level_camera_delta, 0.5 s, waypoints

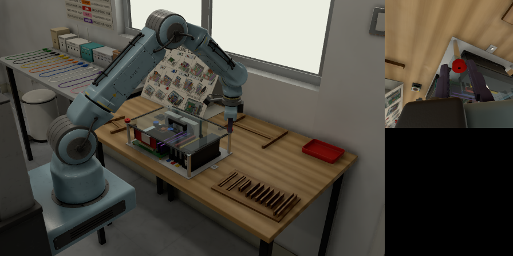R 143 627 1224, 0 100 0, -14 0 -99, 28. Base. Camera 742, 0 46 89, 100 0 0

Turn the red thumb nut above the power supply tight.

R487500493500366500499 B500500500
